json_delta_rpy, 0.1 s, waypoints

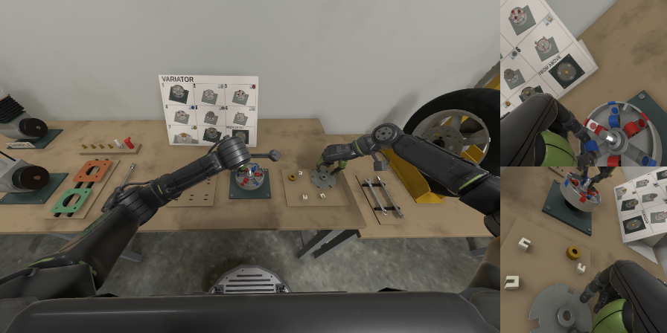R 481 -303 833, 0 1 -100, 32 95 1, 19, tips 15 23 124, 15 71 125, 6 43 74, -10 40 66, -21 39 60. L 466 23 870, -1 4 -100, -100 -1 1, 2, tips 15 -35 124, 16 -59 125, 7 -45 62, -10 -43 56, -22 -42 51. Base. Head -1 51. Camera 98 -3 1352, 62 -1 -78, -2 -100 0

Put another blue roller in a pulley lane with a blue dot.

{"right": {"position": {"x": 0.2, "y": -0.2, "z": -0.1}, "rotation": {"roll": -0.3, "pitch": -0.6, "yaw": -0.5}, "thumb": {"thumb_x": 0.2, "thumb_y": 0.3, "thumb_z": 0.0}, "index": {"index_x": 0.0, "index_y": -0.7, "index_z": 0.1}, "middle": {"middle_x": 0.0, "middle_y": 0.1, "middle_z": 0.2}, "ring": {"ring_x": -0.1, "ring_y": -0.6, "ring_z": -0.5}, "little": {"little_x": 0.2, "little_y": -0.1, "little_z": 0.0}}, "left": {"position": {"x": -0.9, "y": -0.3, "z": -2.4}, "rotation": {"roll": 0.0, "pitch": 0.0, "yaw": 0.7}, "grip": 0.00, "thumb": {"thumb_x": 1.0, "thumb_y": -7.0, "thumb_z": -2.1}, "index": {"index_x": 1.1, "index_y": 6.4, "index_z": -2.2}, "middle": {"middle_x": 0.0, "middle_y": -0.1, "middle_z": 0.0}, "ring": {"ring_x": -0.1, "ring_y": 0.6, "ring_z": 0.2}, "little": {"little_x": 0.5, "little_y": -0.1, "little_z": 0.4}}, "base": {"forward": 0.2, "left": 0.8, "turn_left": 0.0}, "head": {"pan": 0.4, "tilt": -0.3}}
